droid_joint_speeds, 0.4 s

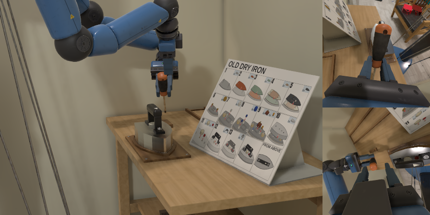R joints -25 14 96 25 -86 46, 509 91 1053, 16 54 -83, -24 -79 -56, 50. L joints 16 30 45 40 -104 55, 516 195 944, -25 -71 -66, -94 33 0, 26. Torso joints 841. Base. Camera 72 -1555 1296, 23 95 -22, 97 -25 -3

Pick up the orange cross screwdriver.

[-0.08, 0.08, -0.16, 0.00, 0.11, -0.01, 0.47, -0.03, 0.05, -0.09, 0.15, 0.08, 0.13, 1.00, 0.000, 0.000, 0.000, 0.000]
